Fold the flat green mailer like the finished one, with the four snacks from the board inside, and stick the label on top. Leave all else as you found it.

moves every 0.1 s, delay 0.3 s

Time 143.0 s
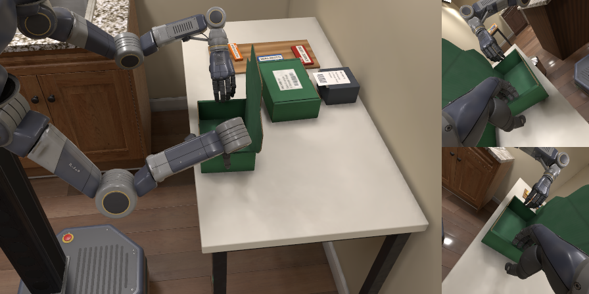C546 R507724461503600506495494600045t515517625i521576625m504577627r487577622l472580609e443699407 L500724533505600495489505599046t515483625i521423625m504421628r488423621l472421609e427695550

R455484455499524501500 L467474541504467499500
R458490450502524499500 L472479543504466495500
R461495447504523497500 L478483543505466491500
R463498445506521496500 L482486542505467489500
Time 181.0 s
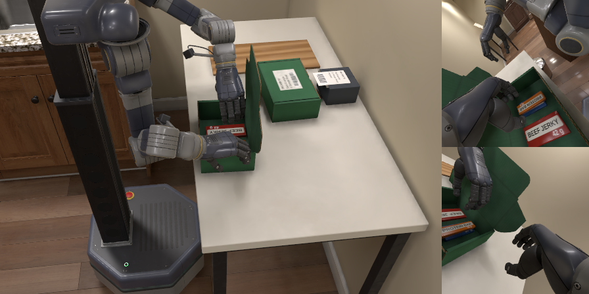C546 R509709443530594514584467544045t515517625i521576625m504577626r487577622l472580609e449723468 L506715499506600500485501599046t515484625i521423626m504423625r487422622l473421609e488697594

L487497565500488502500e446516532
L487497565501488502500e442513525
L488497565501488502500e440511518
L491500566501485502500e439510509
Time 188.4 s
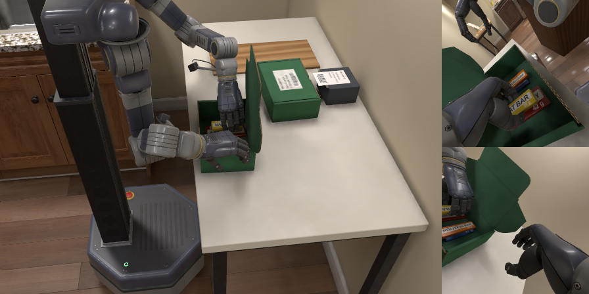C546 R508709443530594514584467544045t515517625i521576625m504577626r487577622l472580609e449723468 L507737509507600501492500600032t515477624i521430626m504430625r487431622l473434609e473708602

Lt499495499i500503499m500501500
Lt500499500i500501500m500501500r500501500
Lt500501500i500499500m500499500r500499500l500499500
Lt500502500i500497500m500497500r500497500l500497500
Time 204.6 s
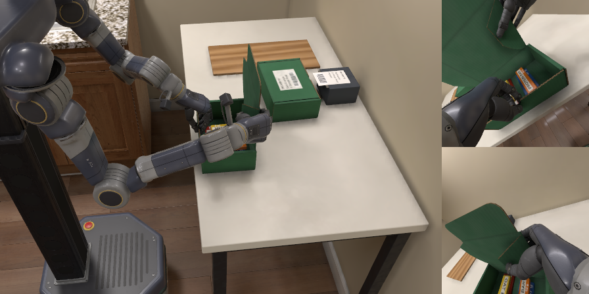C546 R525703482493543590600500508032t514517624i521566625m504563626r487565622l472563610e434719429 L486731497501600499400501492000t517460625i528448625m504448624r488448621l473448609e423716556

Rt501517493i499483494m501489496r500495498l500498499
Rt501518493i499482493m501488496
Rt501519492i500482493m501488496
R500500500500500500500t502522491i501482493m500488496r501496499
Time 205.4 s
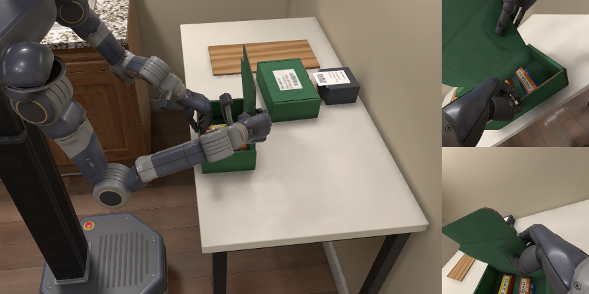C546 R525703482493542590600500508004t516535622i523553624m504555624r487557621l473559608e434719429 L486731497501600499400501492000t518460625i528448625m504448624r488448621l473448609e423716556

Rt501514495i500491496m501493497 Lt501473488i492513494m500505498r500503499
R499502501t501505499i500497499m500498499r500499500 Lt500490497i497504499m500502500r500501500
R498502501t501499500i501500500m500501500r500501500l500501500 Lt500501500i501499500m500499500r500499500l500499500
R497502501t500498500i501502500m500502500r500502500l500502500 Lt501503500i504499500m500498500r500498500l500498500
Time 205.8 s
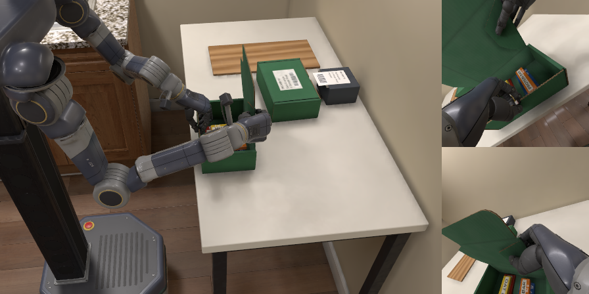C546 R525702482493542590600500508004t514534623i520553624m504554625r488556621l473559608e434719429 L486731497501600499400501492000t518460625i528448625m504448624r488448621l473448609e423715556

R496501501t500497500i501503500m500503500r500504500l500504500 Lt501503499i503497499m500497499r500497500
R495500500t500496500i500504500m499504500r500504500l500505500 Lt500503500i502497500m500496500r500496500l500495500
R495499500t500488500i500516500m500512499r500512500l500510501 L498498500t499513500i500487500m500488501r500487500l500489500
R496499500t501486501i500517500m501513499r500512500l500511501 L498486500t498519500i497482500m500484501r501484500l499479501
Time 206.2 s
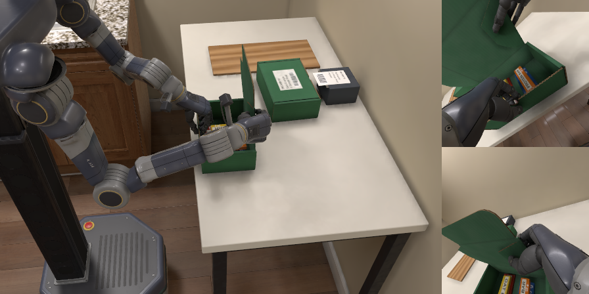C546 R525703482493542590600500508008t515532623i521554625m504556625r488557621l473560608e433719429 L486733497500600500400500493001t517462625i527446625m504446624r487447622l473447609e422716556

R497500499t501487501i499515500m501514499r500510500l500509500 L499472502t498524500i495479501m500475501r500475500l498477501
R499501493500499500500t501491501i500505500 L500459510496500500500t499525500i497475501m500473501r500473500l499473499
R500501485t501495500i500499500m500502500 L500453521491500500500t500523500i498472500m500470500r500477500l500475495
R500502472500499500500t501499500m500498501 L499466540483499499500t500520499i497475498m500477500r500479500l500480494e472510508
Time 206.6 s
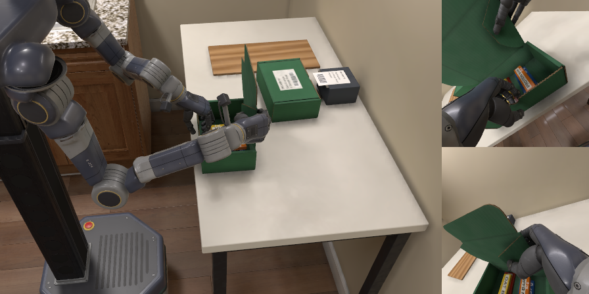C546 R523703482493542590600500508032t514521623i521568625m503567625r488568621l473570609e432719429 L485731497500600500400500492024t516473625i528434625m504435625r487435622l473435609e423716556

R499503462499498500500t501502500 L499483557477499498500t500516498m500486499l500487494e440523502
R490502455495498499500t500505500 L499491565474499498500r500491499
R478502454489499498500t500508500 L500492567472499497500r500494499
R460505473478499498500t499507500 L500493567472499497500m500499500
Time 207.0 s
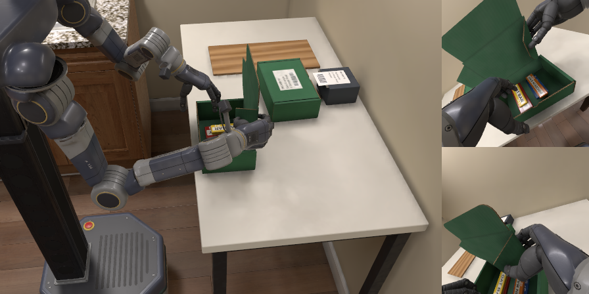C546 R524704475492542590600500509046t515512624i521572625m504574625r488573622l473575609e432719427 L486714507501599485400499492088t515503625i524400626m504400626r488404622l472403606e422715559

R445508499468499497500 L502493565473499497500r500498500
R443510524464500497500 L512495559474499497500
R450511541463500497500t500501500 L525497550475499498500
R463511554465499497500 L542500530481499498500
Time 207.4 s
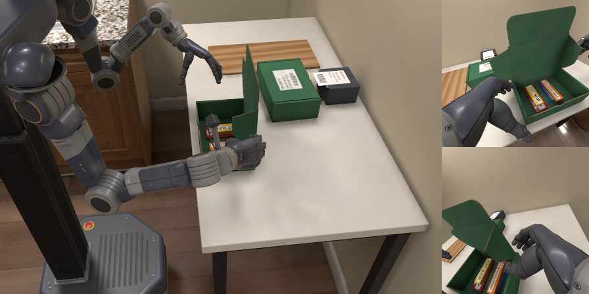C546 R514706457491558581599500511038t515519624i521572625m504572625r488573622l473575609e429720424 L486710534505584447400500490096t515512623i522395624m504394625r487393622l472396602e401721555

R475512562468499497500e520496505 L556502510487500499500e529483527
R481514561471500496500e535491509 L563504500490500499500
R483517555474500496500 L564505498491499499500
R487524538483500498500 L561505496492499499500
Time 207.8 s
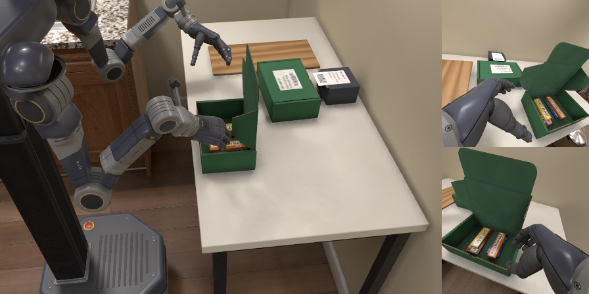C546 R493712471495592539599501511036t515521624i521572625m504572625r488573622l473575609e421723429 L497708555509560420401500489096t515512623i522395624m504394625r487393622l472396602e406718565

R492531518492500499500 L556505493493499499500
R496528504 L540505481495499499500
R498520499 L522505469498500500500
R499511498 L509505469500500500500
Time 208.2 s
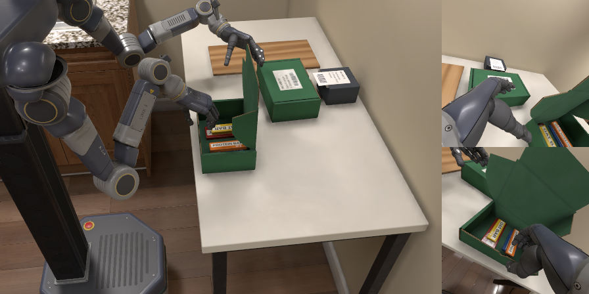C546 R486721493500600502599500511036t515521624i521572625m504572625r488573622l473575609e434719434 L525709556509547412401500490096t515512623i522395624m504394625r487393622l472396602e424708573

R499504499500500500500 L503504477
L500502488
L499500495
hold
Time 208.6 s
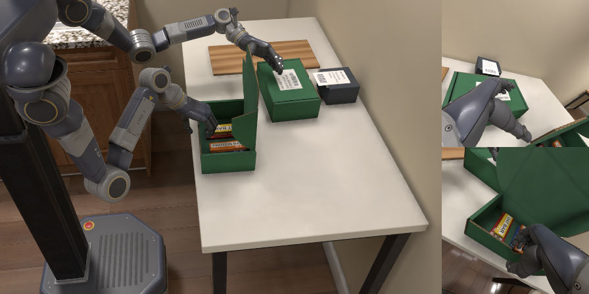C546 R485730494500600500599500511036t515521624i521572625m504572625r488573622l473575609e427721433 L538711547510542410401500490096t515512623i522395624m504394625r487393622l472396602e433704570

hold
hold
hold
R499499498 L499499498t502500500
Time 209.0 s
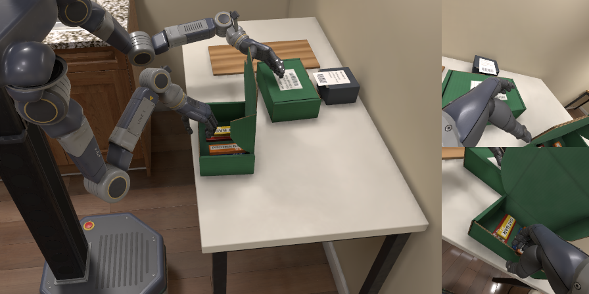C546 R486731495500600500599500511036t515521624i521572625m504572625r488573622l473575609e428721433 L538712544510542410401500489096t514512623i522395624m504394625r487393622l472396602e432705569

R498499497 L499499497
hold
hold
hold
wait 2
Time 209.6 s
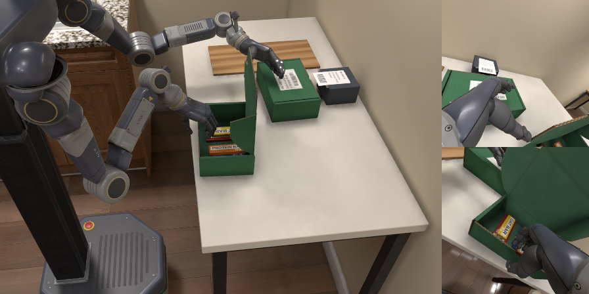C546 R485730494500600500599500511036t515521624i521572625m504572625r488573622l473575609e427721433 L538712543510542410401500489096t515512623i522395624m504394625r487393622l472396602e432705569

hold
Lt502500500
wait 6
Lt502499500
hold
hold
Lt501499500
Lt501498500
Lt501498500
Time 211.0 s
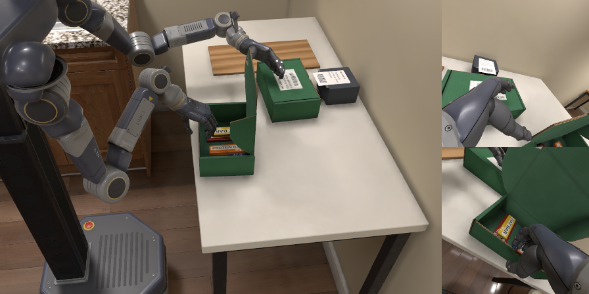C546 R485730494500600500599500511036t515521624i521572625m504572625r488573622l473575609e427721433 L538712543510542410401500489096t516511623i522395624m504394625r487393622l472396602e432705569

Lt501498500
hold
hold
hold
hold
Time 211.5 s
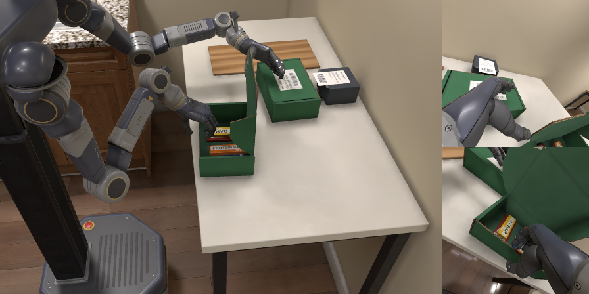C546 R485730494500600500599500511036t515521624i521572625m504572625r488573622l473575609e427721433 L538712543510542410401500489096t516508623i522395624m504394625r487393622l472396602e432705569

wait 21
Lt500499500
hold
hold
Lt500502501
Lt500503500
Lt500503500
Lt500502500
Lt500502500
hold
hold
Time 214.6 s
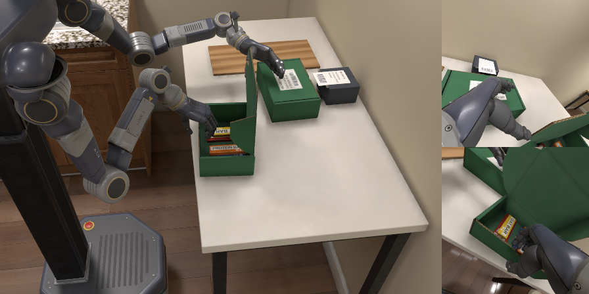C546 R485730494500600500599500511036t515521624i521572625m504572625r488573622l473575609e427721433 L538712543510542410401500489096t515510623i522395624m504394625r487393622l472396602e432705569

R500499497500501500500t500504500i500497500m500496500r500496500l500495500 L503499499
R500499495500503500500i500496500m500495500r500495500 L508499498
R500499493500504500500t500504500m500495500r500495500l500495500 L509500492500502500500
R499499494500504500500t500504500i500496500m500495500r500495500l500495500 L508500487500504500500
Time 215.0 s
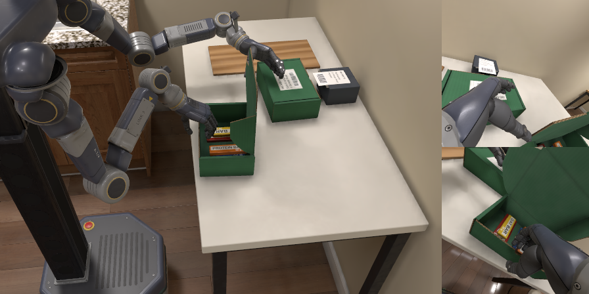C546 R485730494500600500599500511036t515521624i521572625m504572625r488573622l473575609e427721433 L538712543510542410401500489096t515512623i522395624m504394625r487393622l472396602e432705569

R499499496t500504500m500495500r500495500l500495500 L504499486500504500500
Rt500504500i500496500m500495500r500495500l500495500 L500499489500503500500
R499500499t500504500i500496500m500495500r500495500l500495500 L498499493
Rt500504500i500496500m500495500r500495500l500496500 L498499497
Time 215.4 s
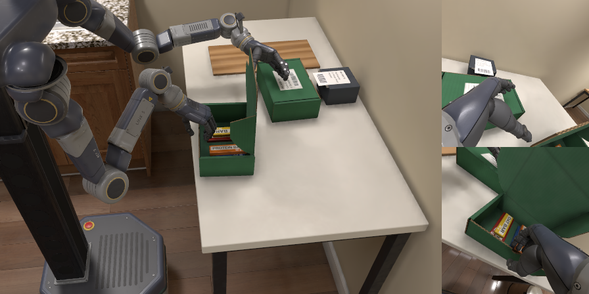C546 R486730492500600500600500505026t515526624i521568625m504567625r488567622l473569609e427721433 L542712540507542410400500492096t515512623i522395624m504394625r487393622l472396602e437702568

Rt500504500i500496500m500495500r500495500l500496500
Rt500504500i500496500m500494500r500495500l500496500
Rt500504500i500496500m500494500r500495500l500496500
Rt500504500i500496500m500494500r500495500l500496500
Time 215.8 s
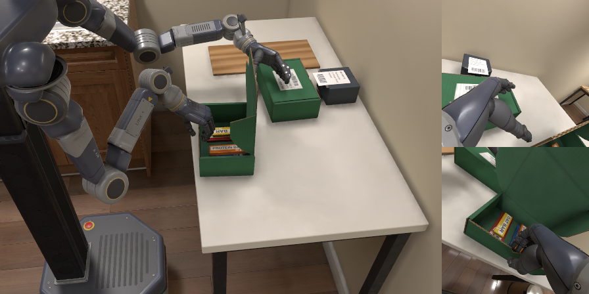C546 R486730492500600500600500505016t515531624i521563625m504560626r488561622l473562609e427721433 L542712537504542409400500495096t515512623i522395624m504394625r487393622l472396602e438702567

Rt500504500i500496500m500499499r500495500l500496500
Rt500504500i500496500m500501499l500496500
Rt500505500i500496500r500499500l500497500
Rt499500500i500495500
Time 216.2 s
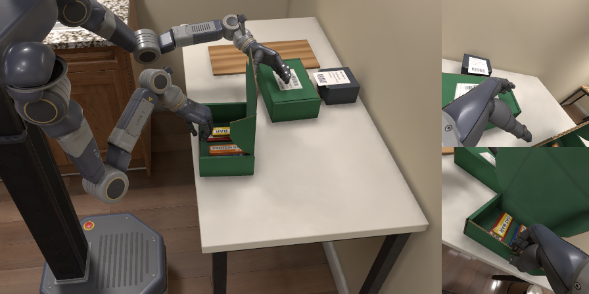C546 R486730492500600500600500505005t515536624i521558625m504554626r488555622l473558609e427721433 L542712538504542409400500495096t515512623i522395624m504394625r487393622l472396602e438702567

Rt500506498i500498499m500499499r500498499l500498500
Rt502519492i499492496m500495498r500496498l500498500
R499503499t504531485i499486493m501492496r501495498
R499506499t504533482i499484492m501492496r501494497
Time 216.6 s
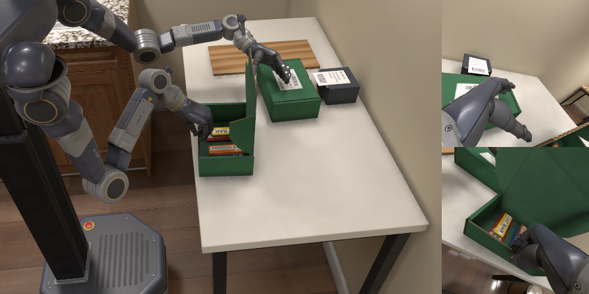C546 R486730492500600500600500505001t515538625i521554626m504555625r487553622l473553609e427721433 L542712538504542409400500495096t515512623i522395624m504394625r487393622l472396602e438702567

R499509499t504532483l501498499
R499511500r501495498
R498511501t503533483i492488494r501496499l500499500
hold
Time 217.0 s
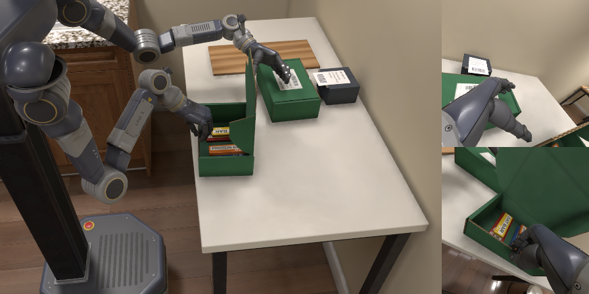C546 R486731492500600500600500505000t516540624i525552624m505553624r487552622l473552609e426721433 L542712537504542409400500495096t515512623i522395624m504394625r487393622l472396602e438702567

hold
Ri497485493m500493497
hold
R499511499500501501500
